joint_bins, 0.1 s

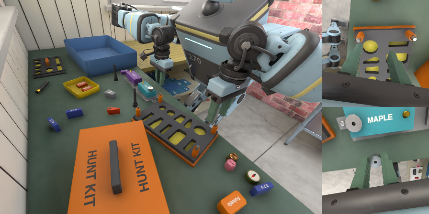R joints 131 19 -94 124 96 -85 -79, 352 -27 64, 0 0 -100, 7 -100 0, 20. L joints 117 72 -65 130 102 -107 -31, 385 323 136, 0 0 -100, 100 0 0, 45. Torso joints 319. Base. Camera 726 498 419, -47 -63 -62, -83 55 7

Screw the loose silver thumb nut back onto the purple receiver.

128 138 133 129 131 123 87 0 128 128 128 128 128 128 128 105 128 128 128 128
